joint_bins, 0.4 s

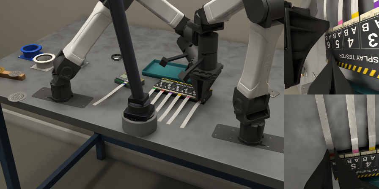R joints 48 -5 132 54 91 55, 168 -128 26, 0 -2 -100, 11 99 -2, 10. L joints 46 42 89 34 32 18, 240 -110 27, -52 -69 -51, 30 40 -86, 0. Camera -841 -388 647, 79 35 -50, 40 -92 -2

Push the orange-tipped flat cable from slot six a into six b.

128 128 129 128 126 127 68 128 128 128 128 128 128 0
